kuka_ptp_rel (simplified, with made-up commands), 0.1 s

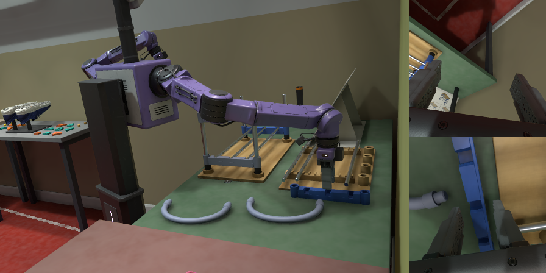R joints 123 112 50 69 -70 -93 59, 245 -746 47, 0 0 -100, 94 35 0, 42. L joints 149 81 60 126 -39 -103 43, 424 276 371, 32 -22 -92, 56 83 0, 94. Torso joints 832. Base. Camera -713 -1305 543, 62 74 -27, 74 -67 -12

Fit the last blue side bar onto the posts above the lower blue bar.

R: PTP_REL {A1 0.54, A2 -0.56, A3 -2.17, A4 -0.78, A5 0.25, A6 1.83, A7 -0.84}
